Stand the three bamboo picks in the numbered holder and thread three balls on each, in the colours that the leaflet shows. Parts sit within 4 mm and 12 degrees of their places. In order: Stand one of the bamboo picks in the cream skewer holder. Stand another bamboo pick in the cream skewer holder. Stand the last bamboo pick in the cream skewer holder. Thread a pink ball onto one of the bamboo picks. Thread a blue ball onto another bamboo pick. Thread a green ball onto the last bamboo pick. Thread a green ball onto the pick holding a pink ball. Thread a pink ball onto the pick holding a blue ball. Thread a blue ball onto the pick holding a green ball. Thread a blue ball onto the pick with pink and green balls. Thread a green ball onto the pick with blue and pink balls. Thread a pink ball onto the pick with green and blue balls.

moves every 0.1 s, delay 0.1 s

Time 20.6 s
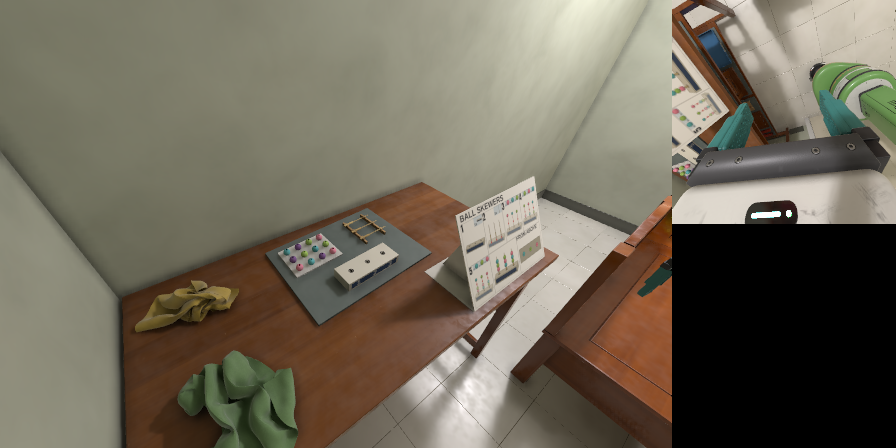C538 R659609321501600500538499408094e648546236 E460538

hold
B501498500
B505493499
B509487497
B513481496
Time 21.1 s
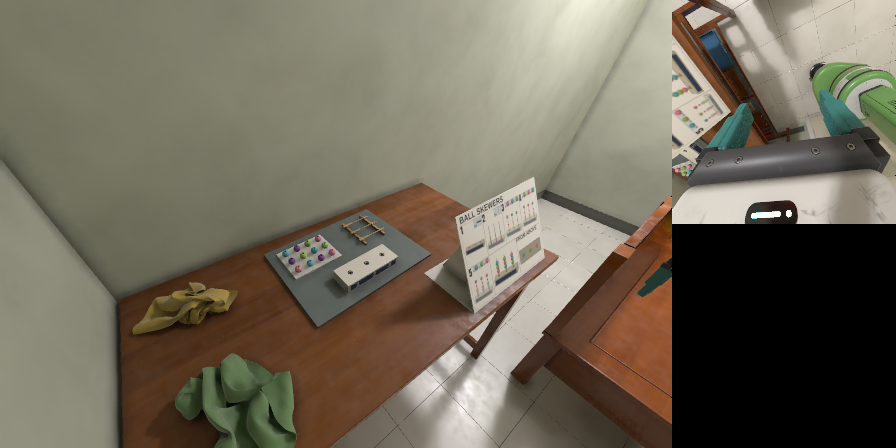C537 R659609322501600500538499408094e648546236 E460538

B518475495
B522469494
B525463493
B528458492
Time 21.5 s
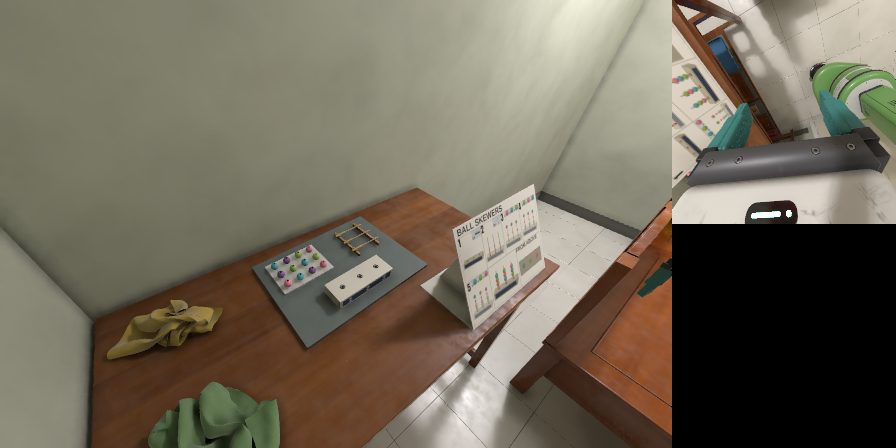C537 R659605325501600500539499408094e648543237 E460538

B532454492
B535450491
B536447490
B537445489
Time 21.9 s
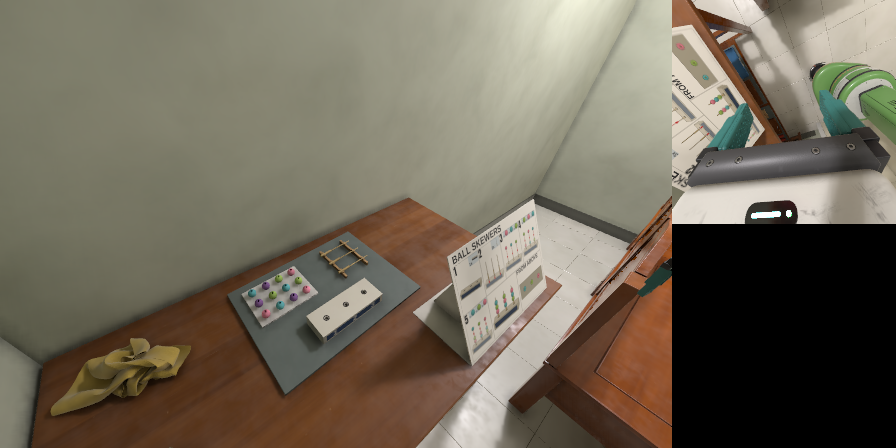C538 R658608325501600500539499408094e647546236 E460538

B538443489
B539442490
B539443489
B538444489
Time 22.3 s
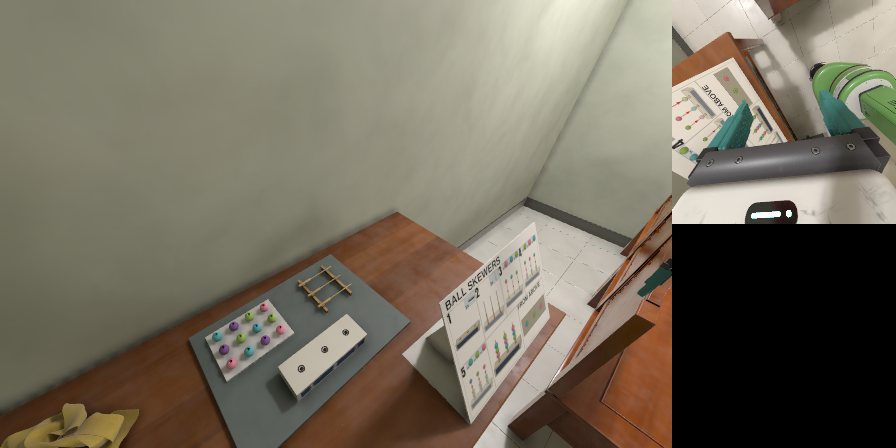C538 R659609325501600500539499408094e647547236 E460538

B537446490
B536449490
B533452491
B530455492
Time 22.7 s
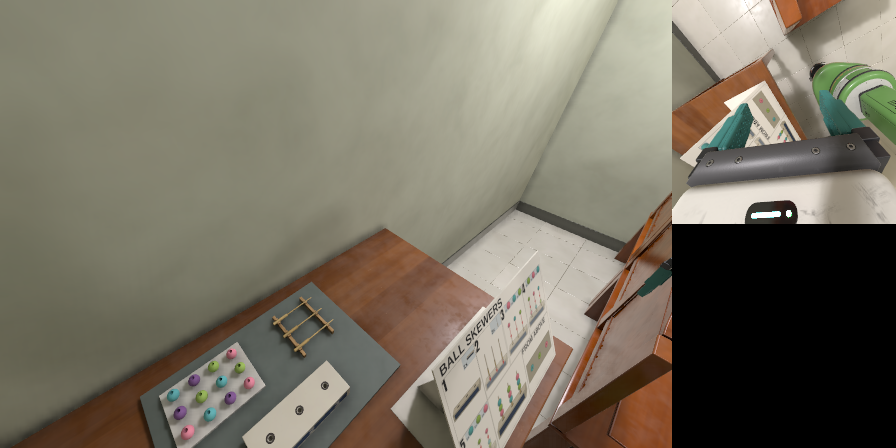C538 R659609326501600500538499408094e647546237 E460538

B527460493
B524466493
B520471494
B516477496
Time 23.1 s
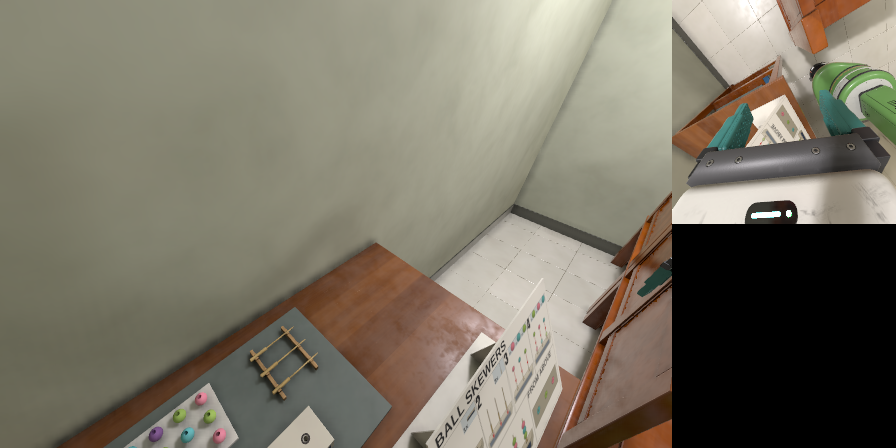C538 R657608326501600500540499408094e648546238 E460538

B512483497
B507490498
hold
hold
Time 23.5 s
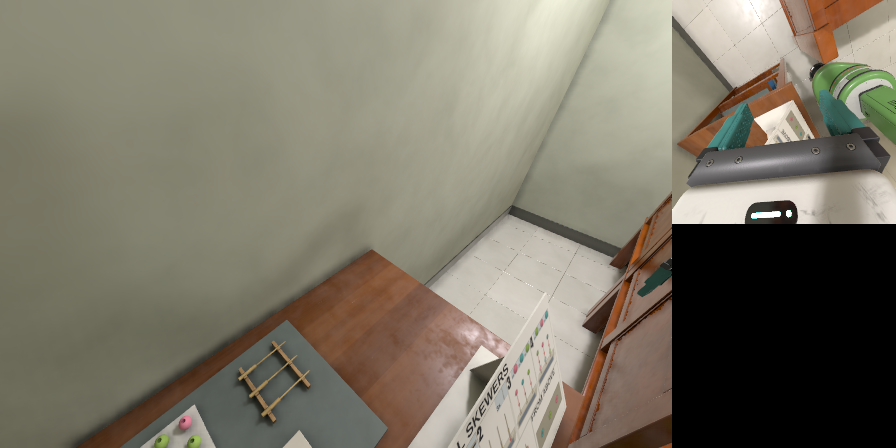C538 R657608322501600499540499408094e647545236 E460538

hold
hold
hold
hold
E505510
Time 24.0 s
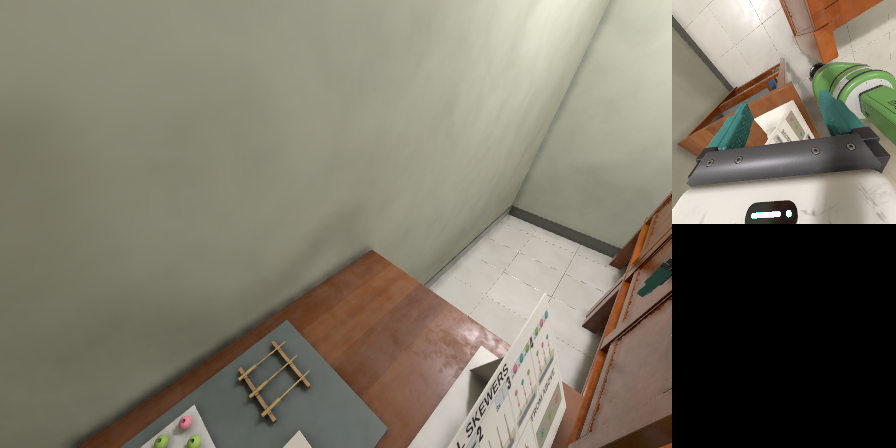C538 R656608322501600500540499408094e647545237 E460538

E515534
E528562
E535579
E533575
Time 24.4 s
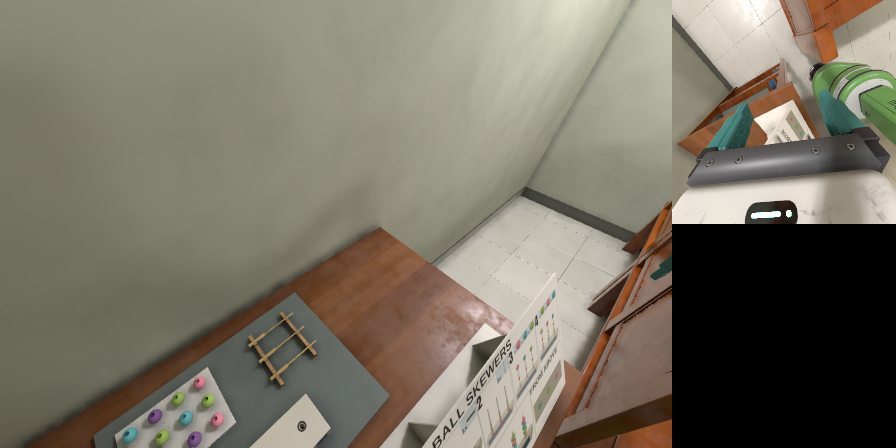C542 R660608317501600500536499407094e648545232 E463545

E522550
hold
hold
hold
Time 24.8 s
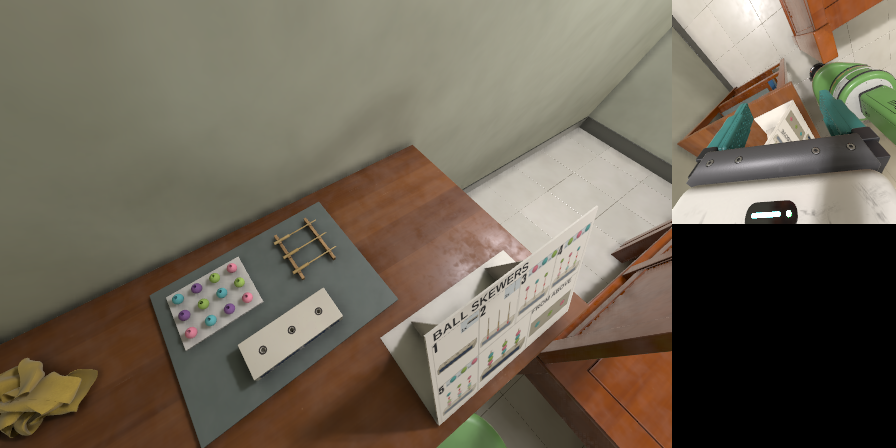C560 R671602297501600499524499403094e648540215 E470559

hold
hold
hold
R487488501500500500460
R473475503500501500460
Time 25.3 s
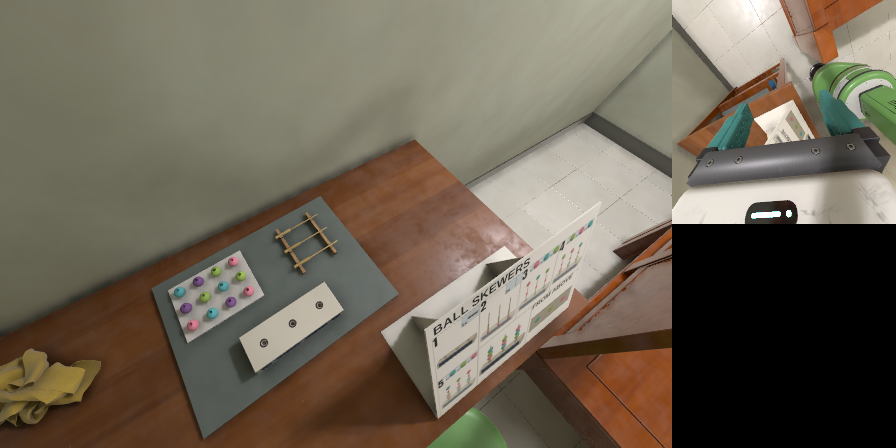C561 R671602296501600499523499403094e648539214 E470560

R462467504499505501460
R457466505498510503500
R452467505496514504500e503480508
R449469504495518505460
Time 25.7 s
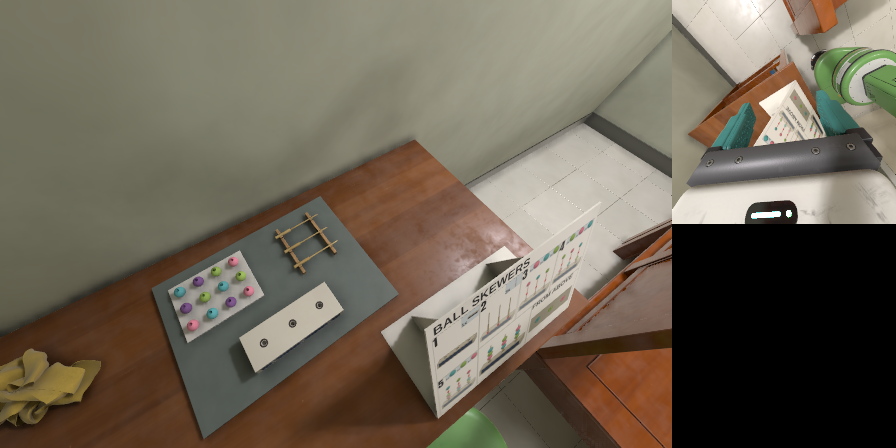C561 R655588298499600498513498401081e648534213 E470560

R447472505494522506460
R446474505493524506460
R444477505492526506465e502476521
R443480505492527506500e501475522
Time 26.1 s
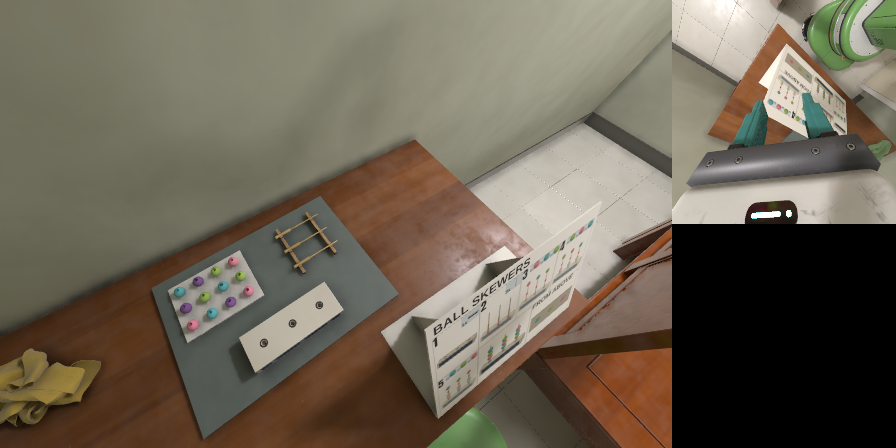C561 R633577300490599491482490402045e650526219 E470560

R442483505491527505500e500477525
R441485505490527505500e499479528
R441488506489527505500
R441491506488527504500
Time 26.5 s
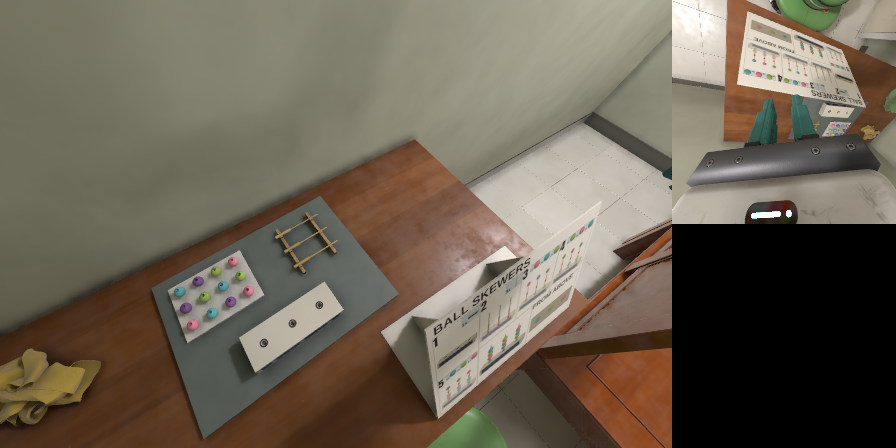C561 R608570302479597484447475419024e650516229 E470560

R440496506487526503500
R439498506487526503500e493484538
R439501506487525502500e491485540
R440504506486525501500e490488541
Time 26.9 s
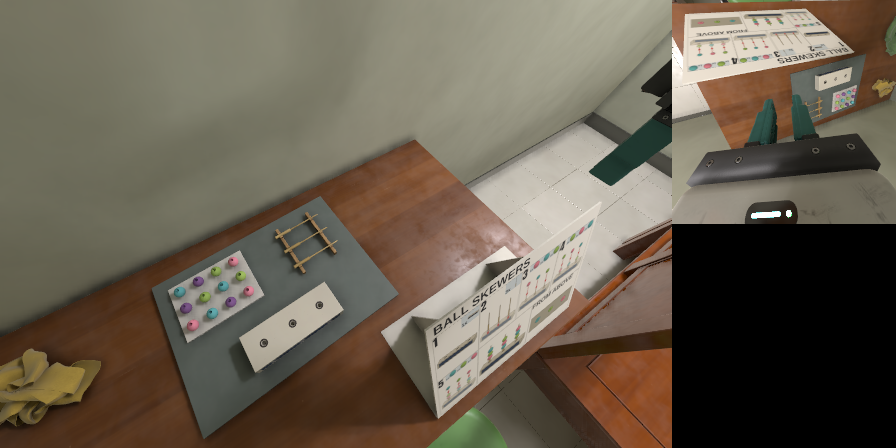C561 R583569305469592477423461449024e648510244 E470560

R441508506485525501500e488493543
R442510506485524501500e485495544
R442514507485524501500e483498544
R443517507484524500500
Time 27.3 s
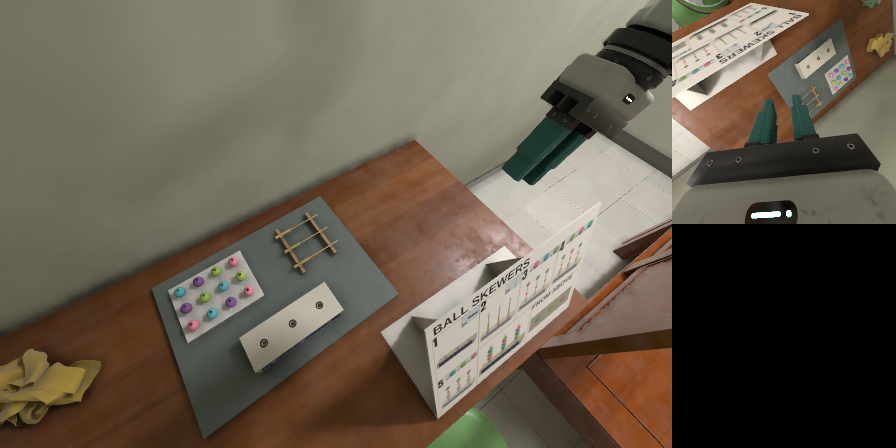C561 R559573307459586470412454488024e643506262 E470560

R445521507483523499500
R446524507482523499500
R448527507482522498500
R450530506482521498500e471515543
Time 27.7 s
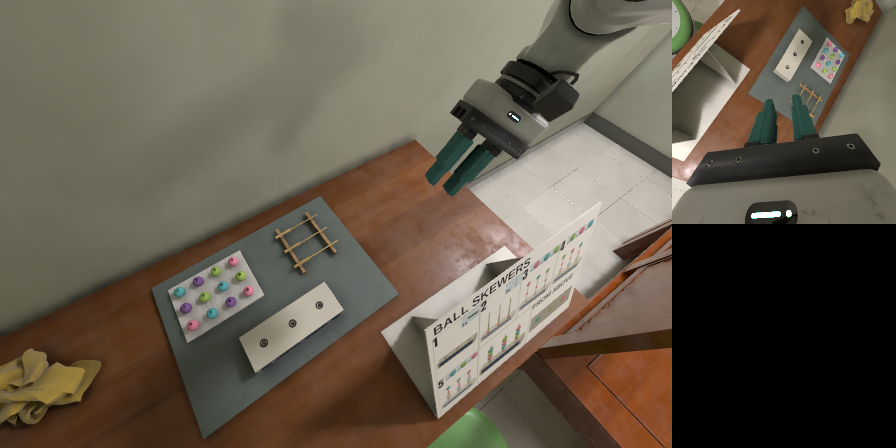C561 R536582310450579464414458528024e633508282 E470560

R452534507481521497500e469518541
R455537507481521497500e469523537
R458540506481519497500e469529533
R460542506483517497500
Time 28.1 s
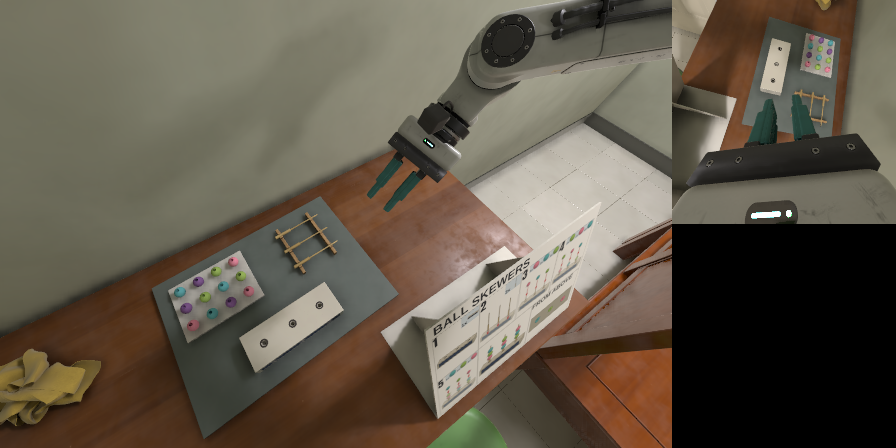C561 R516596312442570459425475561024e620516299 E470560

R463544506485514497500
R466546505487512497500
R469549505489509497500
R472551504492507498500e468539514
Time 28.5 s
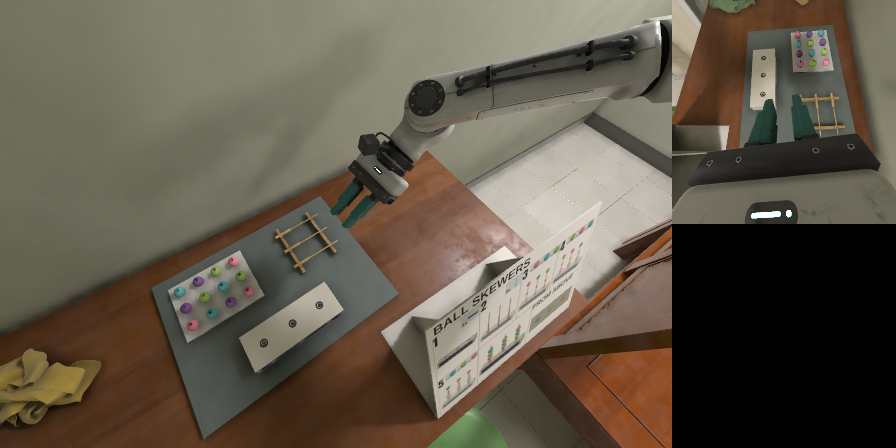C561 R501615314437564455438493578024e607531310 E470560

R475552503495505499500
R478552503
R481551502
R484548502
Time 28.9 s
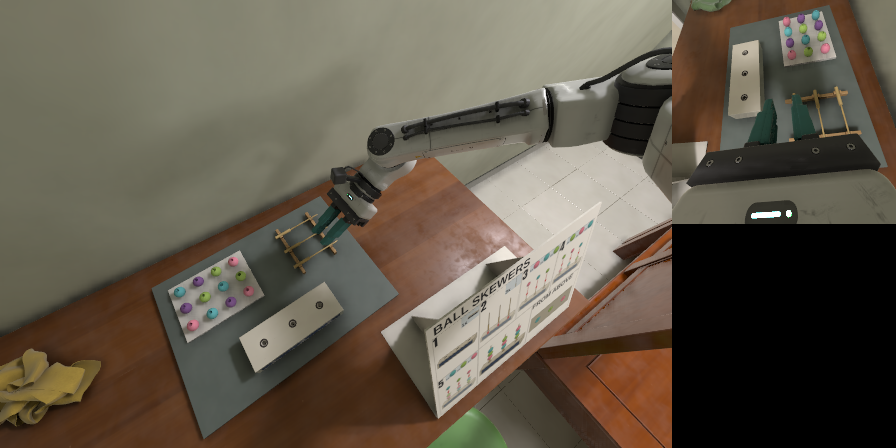C561 R491637316436561454442500581024e594550314 E470560

R488542502
R492533501500501499500e482523497
R496519501e489511499
Re496503500
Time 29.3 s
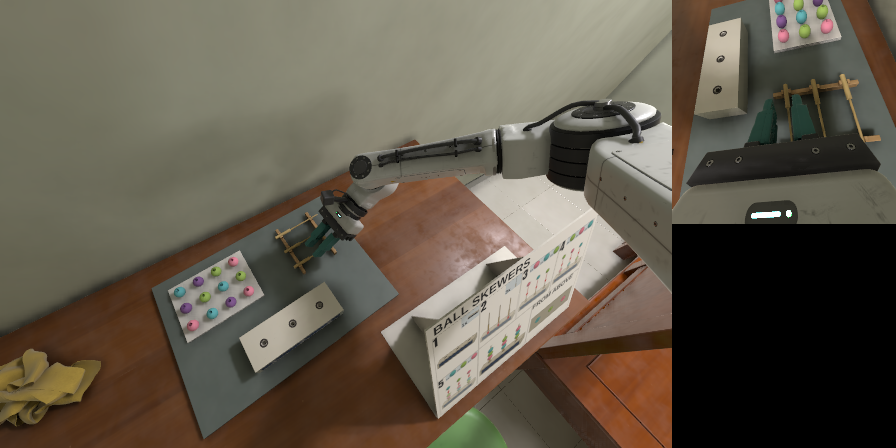C561 R486654316436561454442501582024e585564313 E470560

R500500500
hold
hold
hold
hold
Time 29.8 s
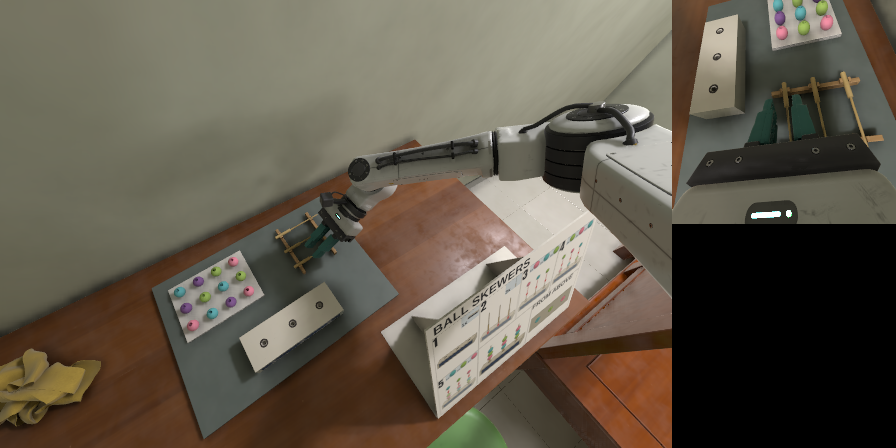C561 R486654316436562455443500582024e584565313 E470560

R500499501
hold
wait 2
R500507500500500501500
R500513500
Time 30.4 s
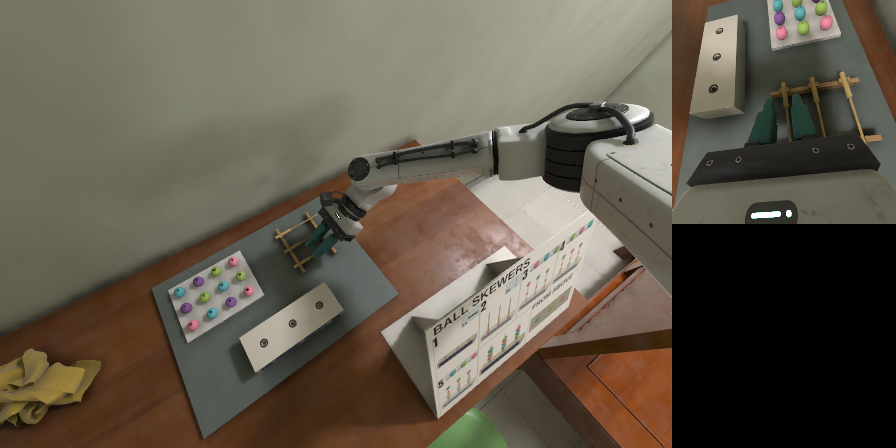C561 R486654317436562455443500582024e584565313 E470560

R500516500
R500514500500500500476
R500510499
R500506500
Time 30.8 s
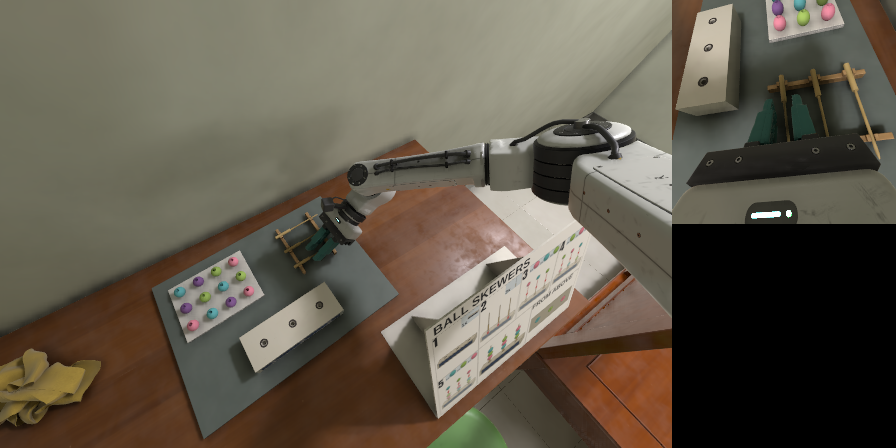C561 R486660317435561454443500582024e582570311 E470560

R500503500
hold
hold
hold
